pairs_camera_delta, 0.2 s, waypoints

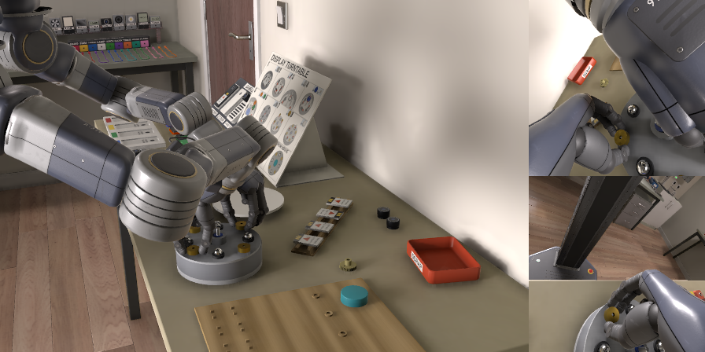R -130 128 1141, 2 93 36, -95 -10 31, 19, tips 15 29 125, 24 63 126, 6 63 126, -10 40 66, -21 39 60. L -45 91 1236, 2 93 37, -90 -14 40, 19, tips 15 -30 124, 24 -64 125, 6 -63 125, -10 -40 66, -21 -39 59. Base. Camera 596, -2 -93 -36

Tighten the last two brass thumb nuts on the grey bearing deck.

R: position x=+0 y=+1 z=+0 rotation rx=+0.1 ry=+7.1 rz=+2.3 grip=-18 thumb thumb_x=+2 thumb_y=+18 thumb_z=-6 index index_x=-2 index_y=-9 index_z=-3 middle middle_x=+0 middle_y=-9 middle_z=-4 ring ring_x=+0 ring_y=+0 ring_z=-3 little little_x=+1 little_y=+0 little_z=-3 | L: position x=+0 y=+0 z=-1 rotation rx=+0.1 ry=+7.0 rz=+2.8 grip=-16 thumb thumb_x=+1 thumb_y=-8 thumb_z=-2 index index_x=-1 index_y=+4 index_z=-1 middle middle_x=+0 middle_y=+2 middle_z=-1 ring ring_x=+0 ring_y=+0 ring_z=-3 little little_x=+1 little_y=+0 little_z=-3 | base forward=+0 left=+0 turn_left=+0.0
